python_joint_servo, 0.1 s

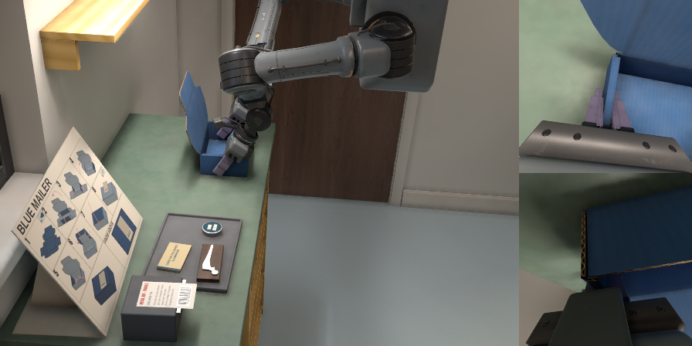R joints 85 31 -123 113 -46 -50 -21, 477 -134 32, 57 3 -82, -5 100 0, 14. L joints 85 15 -122 108 -61 -47 4, 457 76 22, 53 3 -85, 6 -100 0, 13. Torso joints 607. Base. Camera 223 1694 993, 6 -86 -51, -100 -9 3
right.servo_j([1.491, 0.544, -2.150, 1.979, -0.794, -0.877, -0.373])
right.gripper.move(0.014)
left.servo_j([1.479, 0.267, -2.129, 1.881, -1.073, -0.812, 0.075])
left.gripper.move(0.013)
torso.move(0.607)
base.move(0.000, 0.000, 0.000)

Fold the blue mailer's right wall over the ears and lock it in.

right.servo_j([1.456, 0.531, -2.174, 1.940, -0.737, -0.895, -0.409])
right.gripper.move(0.010)
left.servo_j([1.467, 0.254, -2.149, 1.889, -1.075, -0.886, 0.106])
left.gripper.move(0.004)
torso.move(0.605)
